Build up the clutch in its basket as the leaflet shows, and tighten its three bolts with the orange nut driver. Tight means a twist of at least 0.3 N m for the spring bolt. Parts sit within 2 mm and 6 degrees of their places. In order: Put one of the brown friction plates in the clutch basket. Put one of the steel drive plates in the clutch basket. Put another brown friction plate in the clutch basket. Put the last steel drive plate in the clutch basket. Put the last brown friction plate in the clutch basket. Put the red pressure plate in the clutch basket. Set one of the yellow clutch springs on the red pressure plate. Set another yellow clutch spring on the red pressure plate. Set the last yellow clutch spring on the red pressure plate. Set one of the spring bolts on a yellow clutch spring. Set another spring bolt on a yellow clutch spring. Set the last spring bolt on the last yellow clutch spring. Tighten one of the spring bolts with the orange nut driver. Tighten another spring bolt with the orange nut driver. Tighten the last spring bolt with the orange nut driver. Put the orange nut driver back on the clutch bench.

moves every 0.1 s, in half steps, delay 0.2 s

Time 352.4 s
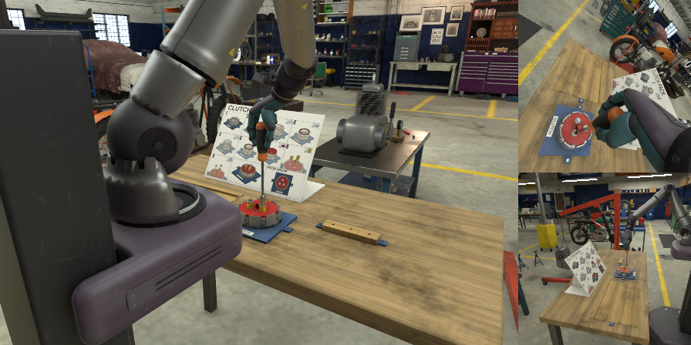C519 R503558481500600499444500583022t515528624i524566625m506565625r490542557l479541552e509454393

R504500495502596499500
R501498496502572499500
R501500496502556499500e422484519
R501500496501548498500
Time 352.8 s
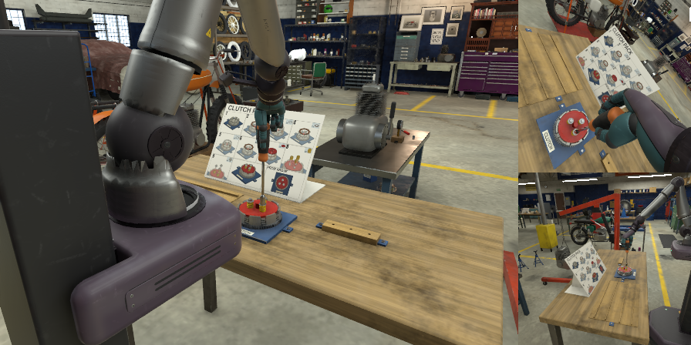C519 R504558481499600499503501600022t515528624i524566625m506565625r490542556l478542551e491445392

R499500496501544498500
R499500498500544500500e415496527
R499500498500544500500
R501500496498544499500
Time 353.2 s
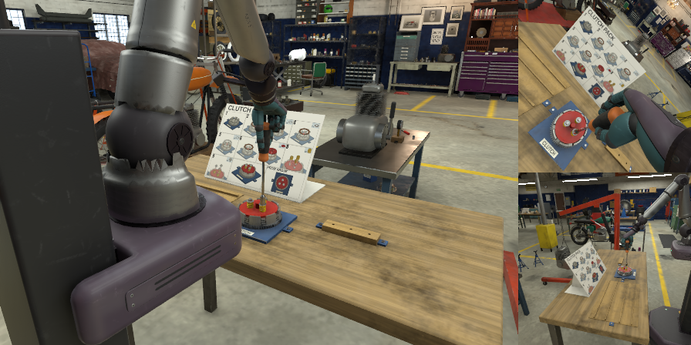C519 R504558480499600500530500595022t515528624i524566625m506565625r490542556l478542551e479443395

R501500496498546499500e401510533
R501500496499546498500
R501500496499548498500e401520531
R501500496499548498500
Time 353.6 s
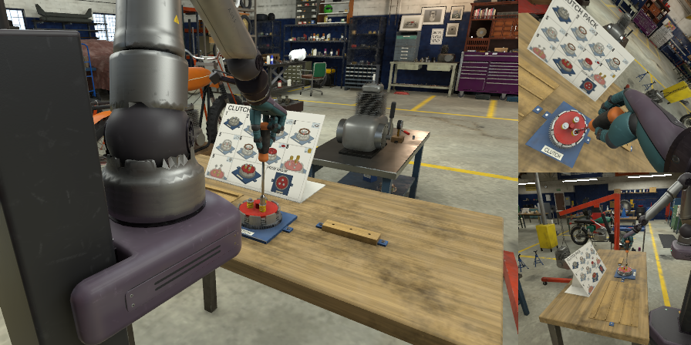C519 R504558480498600500553501585022t515528624i524566625m506565625r490542556l478542551e465443400

R501500496499548498500
R501500496499560498500e395540538
R501500496498590499500
R501500496499622498500
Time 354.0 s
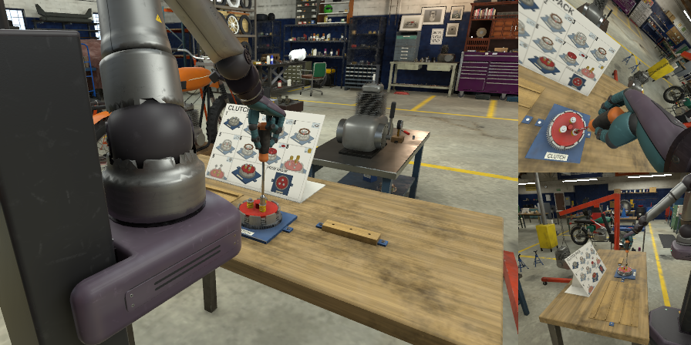C519 R504558480499600500573501568022t515528624i524566625m506565625r490542556l478542551e450447405

R499498498499644498500
R497498497499652498500
R497498497499656498500
R497500497498656499500
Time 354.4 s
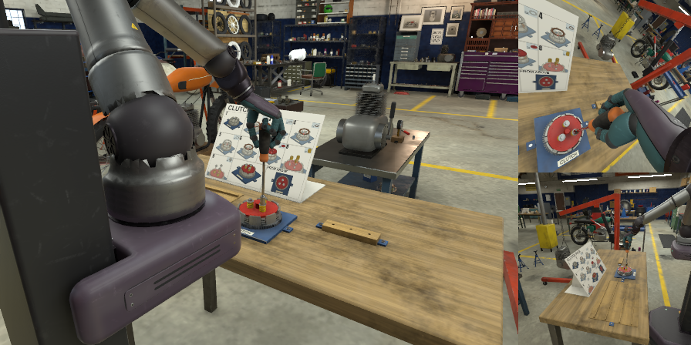C519 R504558480499600500599501511022t515528624i524566625m506565625r490542556l478542551e429459415

R497500497498658499500
R495500496498658501500
R495500494496656501500
R495500494495656503500
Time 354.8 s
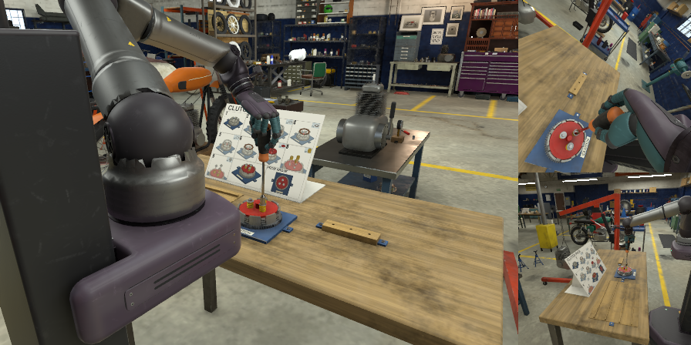C519 R504558480500600502573501432022t515528624i524566625m506565625r490542556l478542551e424477432

R497500495497656503500
R497500495497640503500
R499498496497596503500e568524532
R499498498
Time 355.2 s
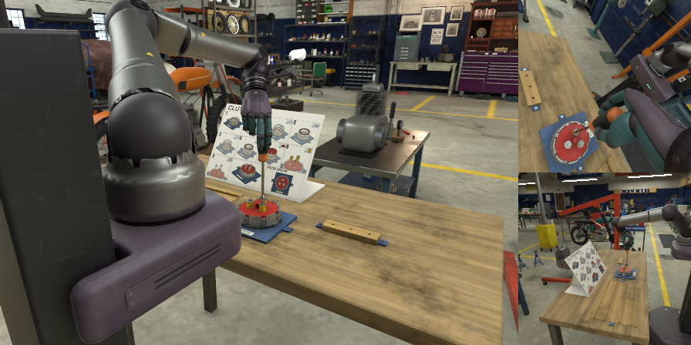C519 R504558480501600501497501400022t515528624i524566625m506565625r490542556l478542551e438488446

hold
hold
hold
hold
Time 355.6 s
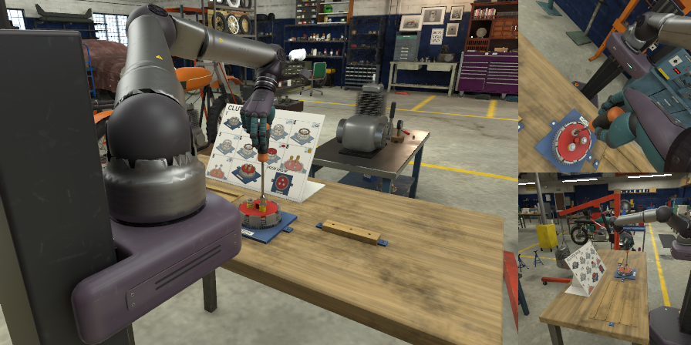C519 R504558480500600499466500406022t515528624i524566625m506565625r490542556l478542551e446490450

Rt502510498i499494499m500495499
Rt500502500i500499500m500499500
Rt500498500i500502500m500502500
Rt500497500i500504500m500504500
Rt500494500i500507500m500507500r500499501l500499501
Rm500507500r500497503l500500503
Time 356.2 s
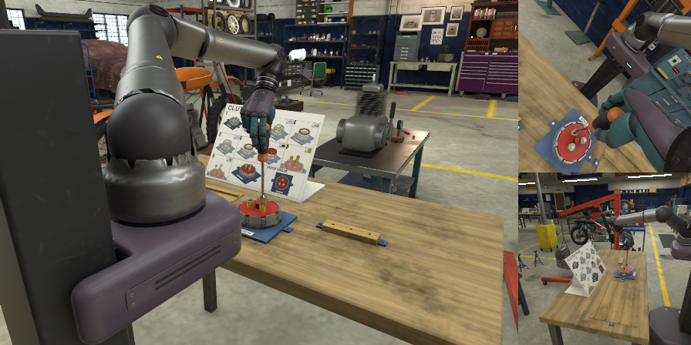C519 R504558480500600499466499406026t515526624i524567626m506566625r490542556l478542551e446491450

Rt500497500m500504500r500498506l500499504
Ri499500500l501497504
R501496496502482501500r500500503l501498505
R501492496502440501500r500500502
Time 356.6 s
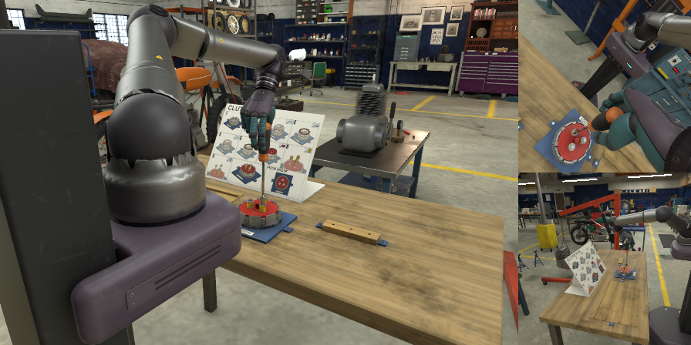C519 R504558480500600500466500406037t515521624i524573626m506573625r490540561l478541554e446491450

R499486496502396501500r500500502
R499480496502366499500r500500502l500500502e408462446
R499476496501354498500r500500502e401448427
R501474496501348498500r500500502e405438412
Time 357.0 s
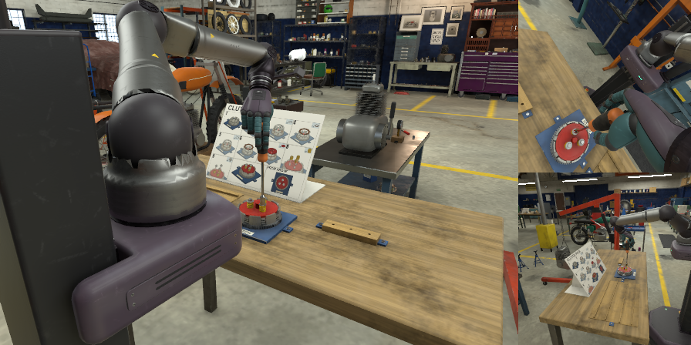C519 R504557480499600501499501400037t515521624i523573626m506573625r490540564l479539558e442489448

R503476497499346498500
R503476497499346498500
R501478496499346496500
R501484496501346496500
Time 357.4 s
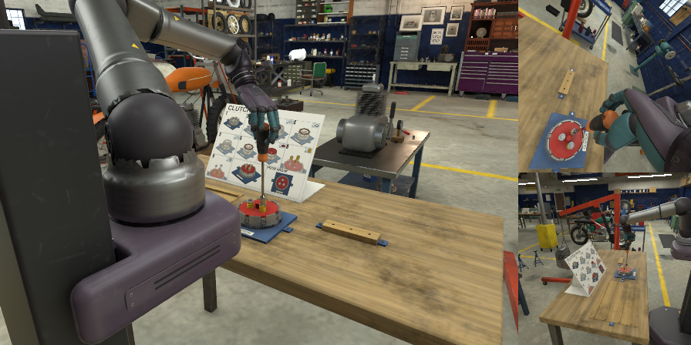C519 R504554480499600501573502431037t515521624i523573626m506573625r490540566l478539560e427479435

R499492498501344496500
R499498498502344499500
R497500497502356499500
R497500497502382499500
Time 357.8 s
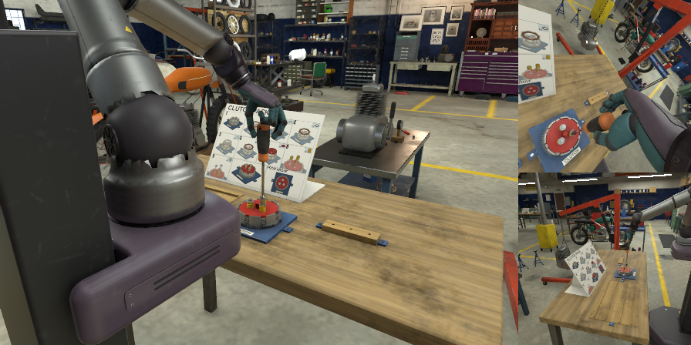C519 R504551480499600500600501508037t515521624i523573626m506573625r490540566l478539560e425462416

R498496499505408497500
R498496499505424497500
R498496499504434499500e604466460
R501494498502438499500
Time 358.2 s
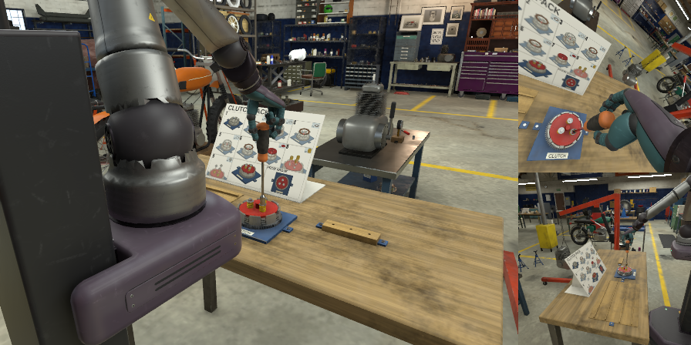C519 R504552480499600499575501567037t515521624i523573626m506573625r490540566l478539560e445447403

R501494496502444499500e589482468
R501494498502448499500
R501494498502450499500
R501494498502450501500e574498476
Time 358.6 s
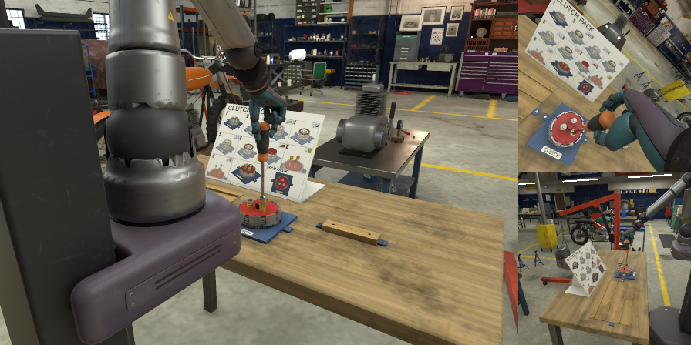C519 R504552480499600500549501587037t515521624i523573626m506573625r490540566l478539560e461442396

R501494496502450501500
R501496498502446501500
R501496498502432501500
R501496498502418501500
